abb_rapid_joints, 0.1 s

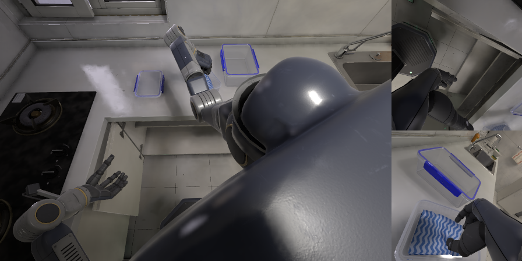R joints 27 52 -4 46 -35 -101 96, 502 -542 883, 3 -4 -100, -59 -81 1, 23, tips 15 21 124, 15 73 125, 7 44 74, -10 40 66, -21 39 60. L joints -26 -2 18 111 34 -88 124, 402 18 887, 33 -91 -24, 8 -22 97, 96, tips 15 9 124, 21 -103 125, 4 -102 125, -12 -103 122, -28 -100 105. Torso joints 609. Camera 79 -49 1453, 34 -36 -87, -72 -69 0
T_ROB_R: MoveAbsJ [27.0,52.1,-3.8,45.8,-35.0,-101.2,96.3], vmax, fine, tool0;
T_ROB_R: g_MoveTo 22.6;
T_ROB_R: Set_thumb [14.9,20.9,124.3];
T_ROB_R: Set_index [15.1,73.4,124.8];
T_ROB_R: Set_middle [6.6,43.6,73.8];
T_ROB_R: Set_ring [-9.9,40.0,66.1];
T_ROB_R: Set_little [-21.0,39.3,59.7];
T_ROB_L: MoveAbsJ [-25.8,-1.8,17.7,110.8,34.5,-88.1,123.7], vmax, fine, tool0;
T_ROB_L: g_MoveTo 96.0;
T_ROB_L: Set_thumb [15.0,9.0,124.0];
T_ROB_L: Set_index [21.1,-102.5,125.3];
T_ROB_L: Set_middle [4.1,-102.2,125.3];
T_ROB_L: Set_ring [-12.5,-103.0,121.6];
T_ROB_L: Set_little [-27.9,-100.3,104.5];
Set_torso [609.2];

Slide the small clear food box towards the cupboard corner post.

T_ROB_R: MoveAbsJ [28.0,51.6,-5.3,47.9,-33.9,-98.1,87.4], vmax, fine, tool0;
T_ROB_R: g_MoveTo 22.5;
T_ROB_R: Set_thumb [14.9,21.0,124.3];
T_ROB_R: Set_index [15.1,73.1,124.8];
T_ROB_R: Set_middle [5.8,43.3,73.4];
T_ROB_R: Set_ring [-10.0,40.6,65.3];
T_ROB_R: Set_little [-21.1,39.3,59.4];
T_ROB_L: Set_thumb [15.2,8.9,123.8];
T_ROB_L: Set_index [21.1,-102.8,125.4];
T_ROB_L: Set_ring [-12.6,-102.9,121.5];
T_ROB_L: Set_little [-28.2,-102.3,104.0];
